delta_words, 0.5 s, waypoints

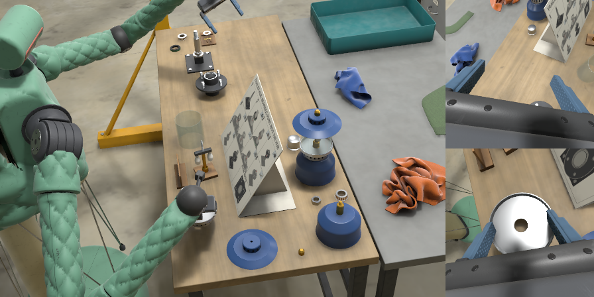R -178 1307 1229, -1 80 61, 100 0 2, 86. L -64 1037 1919, 53 66 -53, -84 31 -45, 110. Camera 1388, -5 65 75, 100 8 0

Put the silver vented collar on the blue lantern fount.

R up 29 tipaway 0 open 3 L right 0 tipaway 0
